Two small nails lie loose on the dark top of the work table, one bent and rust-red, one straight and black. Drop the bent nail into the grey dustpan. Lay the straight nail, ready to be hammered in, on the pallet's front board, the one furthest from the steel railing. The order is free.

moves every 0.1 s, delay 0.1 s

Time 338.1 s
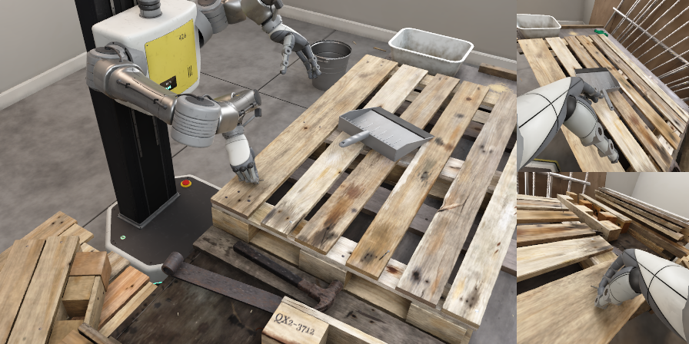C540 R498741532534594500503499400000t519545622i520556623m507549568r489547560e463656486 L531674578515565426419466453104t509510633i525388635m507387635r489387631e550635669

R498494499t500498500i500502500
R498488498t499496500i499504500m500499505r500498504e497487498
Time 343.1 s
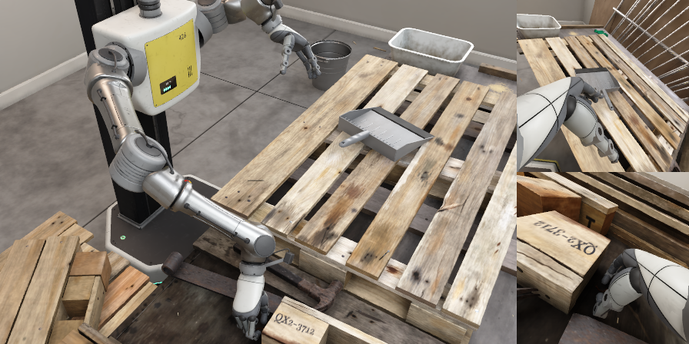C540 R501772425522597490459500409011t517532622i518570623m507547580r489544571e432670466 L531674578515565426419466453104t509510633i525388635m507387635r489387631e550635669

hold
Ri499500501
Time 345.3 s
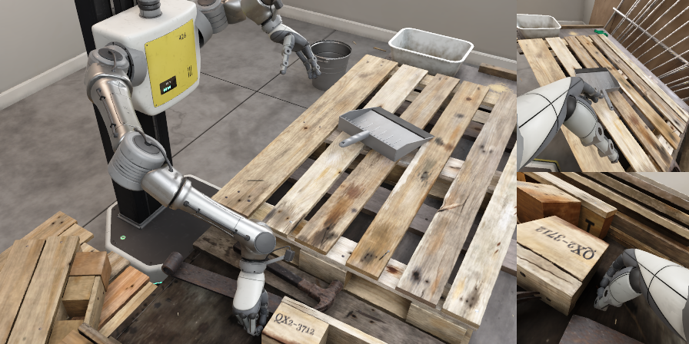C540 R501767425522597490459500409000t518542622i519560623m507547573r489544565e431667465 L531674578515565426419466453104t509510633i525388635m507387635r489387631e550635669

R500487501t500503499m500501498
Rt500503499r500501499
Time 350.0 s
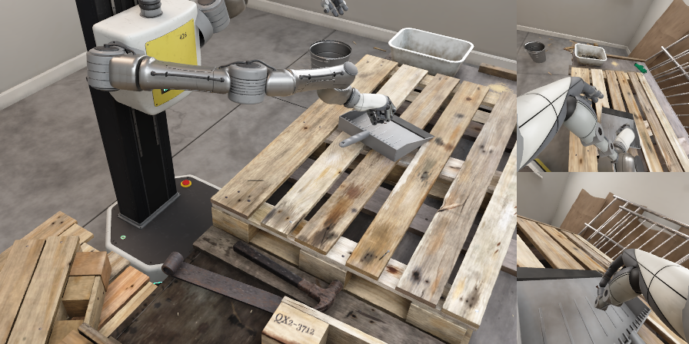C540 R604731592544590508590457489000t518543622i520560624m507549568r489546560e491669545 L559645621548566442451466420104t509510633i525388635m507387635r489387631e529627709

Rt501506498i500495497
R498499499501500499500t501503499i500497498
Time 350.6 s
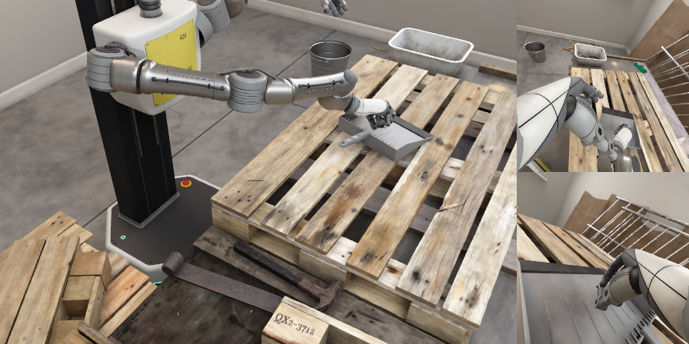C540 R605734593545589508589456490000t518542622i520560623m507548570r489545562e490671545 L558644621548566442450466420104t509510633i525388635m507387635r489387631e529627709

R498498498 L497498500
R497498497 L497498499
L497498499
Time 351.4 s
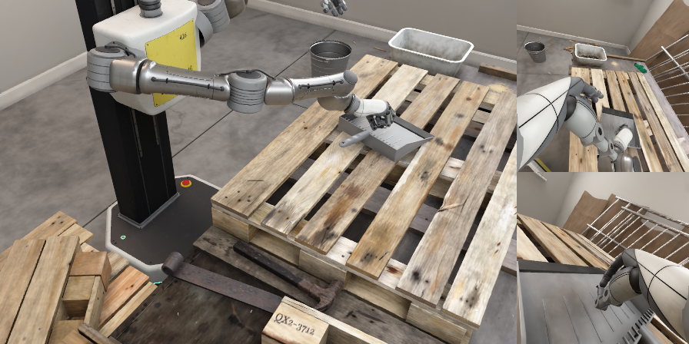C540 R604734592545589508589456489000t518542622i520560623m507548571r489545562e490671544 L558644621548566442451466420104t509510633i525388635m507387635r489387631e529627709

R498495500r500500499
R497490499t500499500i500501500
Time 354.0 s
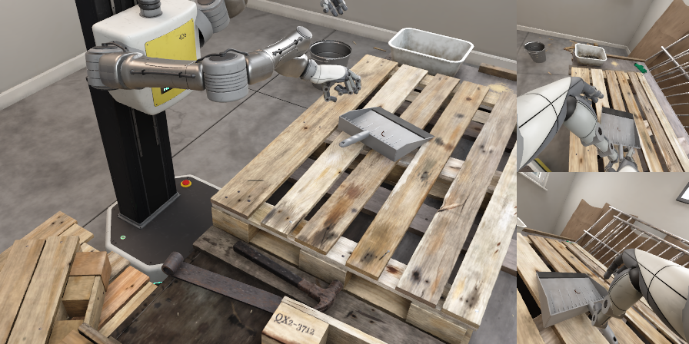C540 R567700586545589508589456490035t514516625i516586626m506547580r489543571e479642511 L558644621548566442450466420104t509510633i525388635m507387635r489387631e529627709

done
